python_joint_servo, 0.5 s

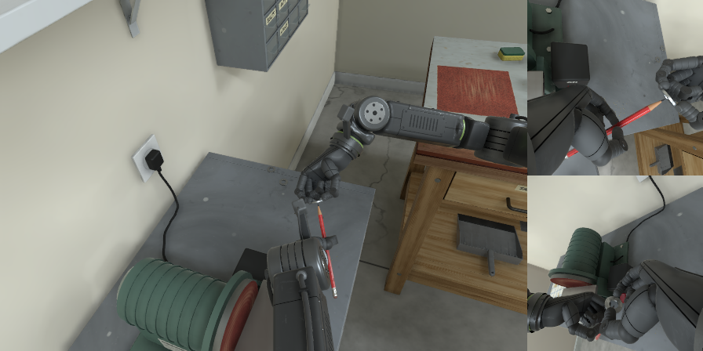R joints 0 56 8 111 102 -64 58, 457 -261 208, -8 97 -24, 87 -5 -50, 10, tips 14 22 91, 15 54 92, 6 37 56, -8 35 50, -18 34 45. L joints 88 3 -103 82 106 -41 94, 432 -213 160, -59 -67 -45, -69 13 72, 0, tips 15 -29 90, 16 -45 92, 5 -38 54, -9 -35 49, -18 -35 44. Torso joints 806. Camera 432 153 719, 19 -66 -72, -98 -20 -8
right.servo_j([-0.009, 0.971, 0.146, 1.930, 1.787, -1.119, 1.011])
right.gripper.move(0.010)
right.move_thumb(0.014, 0.022, 0.091)
right.move_index(0.015, 0.054, 0.092)
right.move_middle(0.006, 0.037, 0.056)
right.move_ring(-0.008, 0.035, 0.050)
right.move_little(-0.018, 0.034, 0.045)
left.servo_j([1.539, 0.059, -1.795, 1.429, 1.844, -0.722, 1.642])
left.gripper.move(0.000)
left.move_thumb(0.015, -0.029, 0.090)
left.move_index(0.016, -0.045, 0.092)
left.move_middle(0.005, -0.038, 0.054)
left.move_ring(-0.009, -0.035, 0.049)
left.move_little(-0.018, -0.035, 0.044)
torso.move(0.806)

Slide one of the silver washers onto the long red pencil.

right.servo_j([-0.057, 0.936, 0.115, 1.999, 1.722, -1.058, 1.042])
right.gripper.move(0.006)
right.move_thumb(0.014, 0.024, 0.089)
right.move_index(0.015, 0.049, 0.090)
right.move_middle(0.006, 0.037, 0.057)
left.servo_j([1.540, 0.058, -1.795, 1.428, 1.845, -0.723, 1.642])
left.gripper.move(0.001)
left.move_thumb(0.015, -0.033, 0.088)
left.move_index(0.017, -0.041, 0.089)
left.move_middle(0.005, -0.037, 0.054)
left.move_ring(-0.008, -0.035, 0.049)
left.move_little(-0.017, -0.034, 0.044)
